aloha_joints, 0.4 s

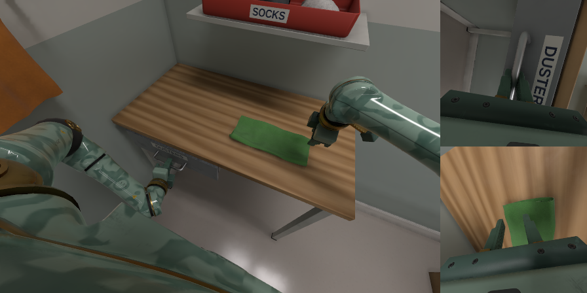R joints 84 23 -81 89 88 -101 6, 593 -91 882, 34 -1 -94, -94 0 -34, 36. L joints 54 54 -124 107 3 -115 82, 381 374 695, 85 37 -36, 39 1 92, 12. Torso joints 275. Base. Head 26 54. Camera 159 33 1300, 52 25 -81, 44 -90 0
[0.934, 0.939, -2.171, 1.866, 0.058, -2.011, 1.430, 0.11, 1.465, 0.406, -1.412, 1.556, 1.538, -1.762, 0.107, 0.33, 0.275, 0.000, 0.000, 0.000, 0.450, 0.949]

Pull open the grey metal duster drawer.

[0.834, 0.973, -2.145, 1.917, 0.027, -2.108, 1.475, 0.00, 1.464, 0.410, -1.413, 1.561, 1.537, -1.762, 0.109, 0.33, 0.276, 0.000, 0.000, 0.000, 0.451, 0.949]
